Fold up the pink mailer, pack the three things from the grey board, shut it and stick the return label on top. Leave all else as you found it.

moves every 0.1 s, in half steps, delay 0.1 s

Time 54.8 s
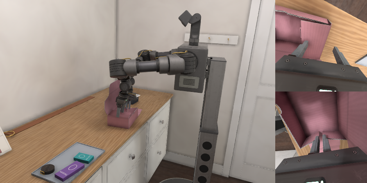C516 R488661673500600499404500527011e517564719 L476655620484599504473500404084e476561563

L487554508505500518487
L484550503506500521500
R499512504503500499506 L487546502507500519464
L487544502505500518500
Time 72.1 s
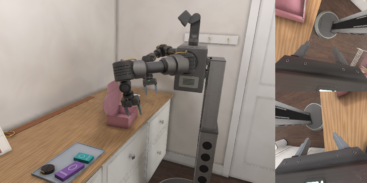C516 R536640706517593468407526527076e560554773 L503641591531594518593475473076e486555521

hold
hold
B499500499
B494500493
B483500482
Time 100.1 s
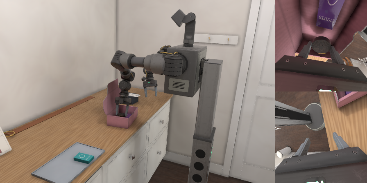C516 R535640691512593466412526539076e567554754 L478662633492595469596500474061e476557608

L501552498
L500534500
L499522497500500500515e503526497
L499512497
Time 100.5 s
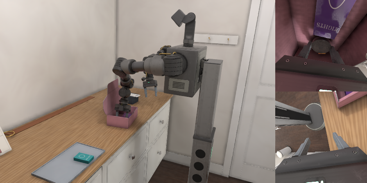C516 R534640691512593466412526539076e567554754 L478674632492595470596500474061e478567609

hold
hold
hold
hold
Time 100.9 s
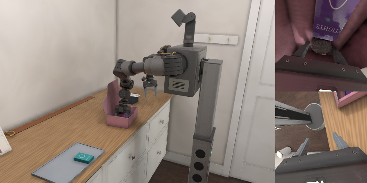C516 R534640691512593466412526539076e567554754 L477676632492595470596500473076e479569608

hold
L502466501
L503432499
L501406498
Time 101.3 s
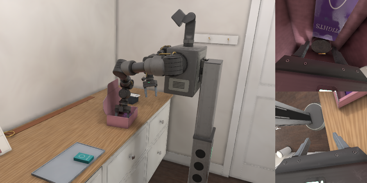C516 R535640691512593466412526539076e567554754 L478675632492595470596500473076e478568608

L502400494502502501497
Re500500500 L498412480504508499500e471420467
L493430462506514494500e463422450
L487458443509524490500
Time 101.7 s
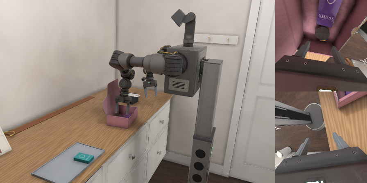C516 R535640691512593466412526539076e567554754 L478655631491596472596501471073e472552603

L483480429514530488500
L481494422516534488500
L481498421516534488500
L483498423514534488500
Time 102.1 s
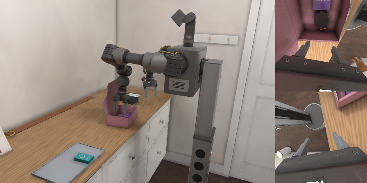C516 R534640691512593466412526539076e567555754 L474649618493598482588498453073e462544585

L483496423514534488500
L483496423516534488500
L481498421516534488500
L479498420516534488500e493508359
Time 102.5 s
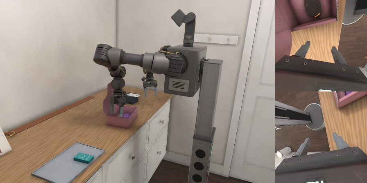C516 R535640691512593466412526539076e567555754 L471648602498600494574498432073e455542560

L478498419514534488500e502520356
L471500413509534492500e511518373
L467500407503536497500e518510392
L462498402500536500500e523508394
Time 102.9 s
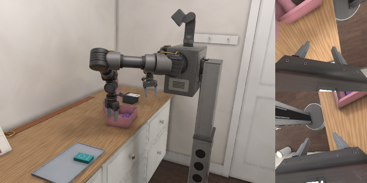C516 R534640690512593466412526539076e567554754 L466648585506600504555500417073e455545532

L460500401499536502500e527506402
L457504404500536500500e529506417
L453504405500536500500e531512422
L448508408498536499500e528512433
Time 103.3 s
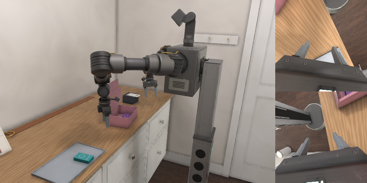C516 R535640691512593466412526539076e567554754 L459648568506600503535501406073e461546512

L445508411497534501500
L442510412499534502500
L440510413499536502500
L440510413500536500500e516514469
